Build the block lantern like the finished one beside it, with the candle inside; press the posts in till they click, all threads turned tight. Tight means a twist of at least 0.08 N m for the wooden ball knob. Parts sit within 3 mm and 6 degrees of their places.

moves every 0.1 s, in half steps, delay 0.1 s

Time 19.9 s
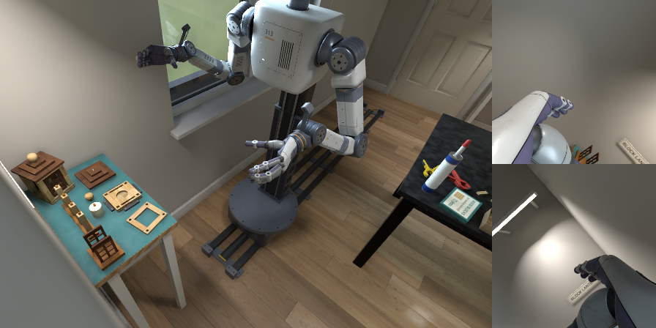C544 R430606484518500402406472483096t515488623i521606624m504606625r487607622l472604602e497659581 L513624385401513492492501600096t515512623i521394624m504394625r487393622l472396602e617661453

hold
B500500503
B500500510
B500500521
B500500532
B500500541
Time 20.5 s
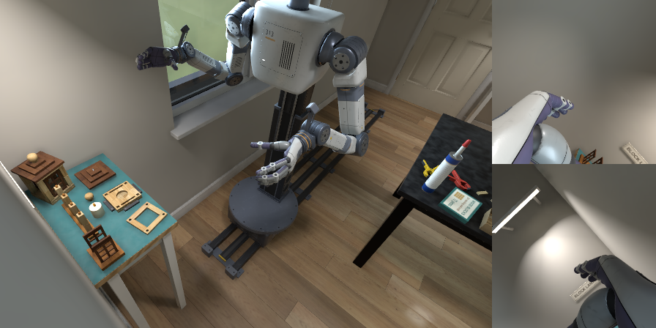C544 R431606479522500403406472479096t515488623i521606624m504606625r487607622l472604602e495659579 L518624384402513488488501599096t515512623i521394624m504394625r487393622l472396602e619661455

B500500550
B500500558
B500500564
B500500569
B500500573
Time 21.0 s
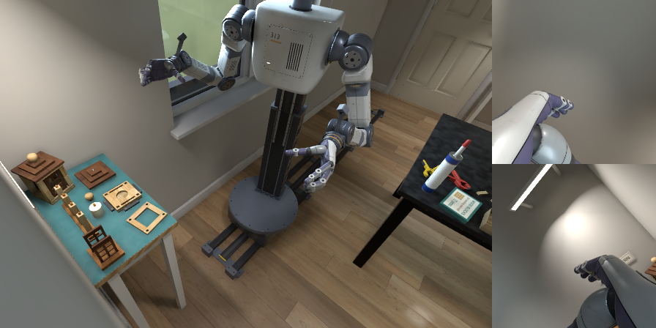C544 R443606453543500410413472459096t515488623i521606624m504606625r487607622l472604602e484659566 L548624379406513467467501594096t515512623i521394624m504394625r487393622l472396602e631661469

B500500577
B500500579
B500500580
B500500578
B500500576
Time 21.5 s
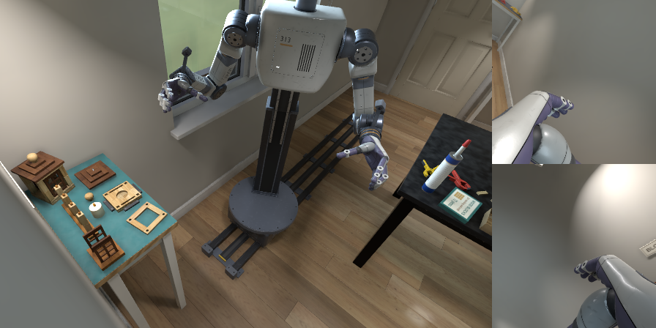C544 R468606423567500426429472435096t515488623i521606624m504606625r487607622l472604602e474659543 L590624382420513441441501581096t515512623i521394624m504394625r487393622l472396602e643661492

B500500571
B500500566
B500500560
B500500551
B500500543
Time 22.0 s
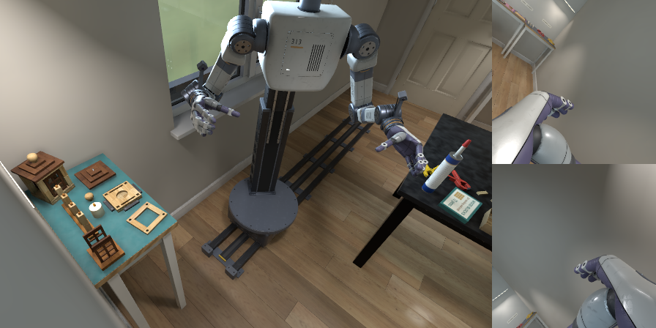C544 R495606403584500445448472420096t515488623i521606624m504606625r487607622l472604602e471659520 L624624395437513423423501563096t515512623i521394624m504394625r487393622l472396602e647661516

B500500533
B500500524
B500500514
B502498504
B508490499
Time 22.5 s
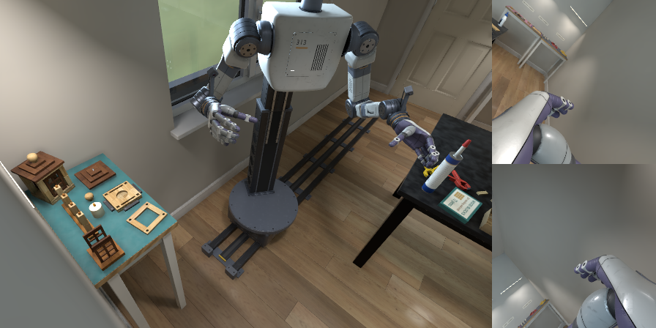C544 R507606398589500454456472415096t515488623i521606624m504606625r487607622l472604602e472659510 L636624402445513417417501555096t515512623i521394624m504394625r487393622l472396602e647661526

B515480499
B518475500
B513481500
hold
hold
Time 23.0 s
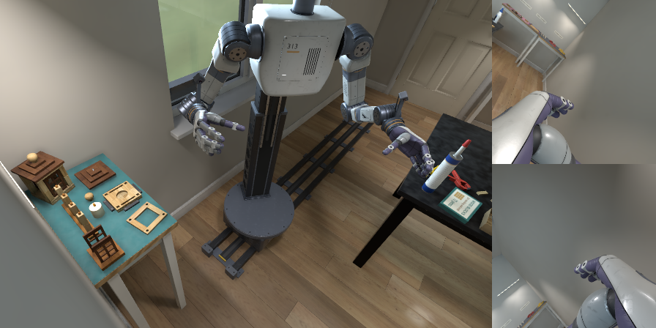C544 R497607388589500453455473415096t515488623i521606624m504606625r487607622l472604602e464659502 L626624392445514418417501556096t515512623i521394624m504394625r487393622l472396602e640661518

hold
hold
hold
hold
hold
